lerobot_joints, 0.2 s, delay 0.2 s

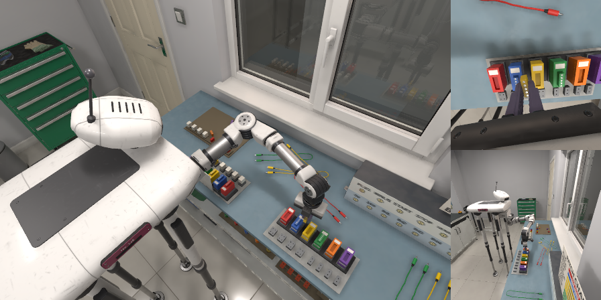R joints 6 106 94 101 75 83 -112, 518 -426 139, 0 1 -100, 12 -99 -1, 11. Torso joints 592. Base. Camera 6 -587 1127, 43 51 -75, 67 -73 -10
{"j1.pos": 6.2, "j2.pos": 105.7, "j3.pos": 94.3, "j4.pos": 100.8, "j5.pos": 75.0, "j6.pos": 83.2, "j7.pos": -112.2, "grip.pos": 10, "t1.pos": 592.4, "forward.pos": 0.0, "left.pos": 0.0, "turn_left.pos": 0.0}

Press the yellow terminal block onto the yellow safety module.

{"j1.pos": 11.1, "j2.pos": 103.0, "j3.pos": 96.7, "j4.pos": 98.3, "j5.pos": 78.0, "j6.pos": 81.3, "j7.pos": -107.2, "grip.pos": 0, "t1.pos": 592.5, "forward.pos": 0.0, "left.pos": 0.1, "turn_left.pos": 0.0}
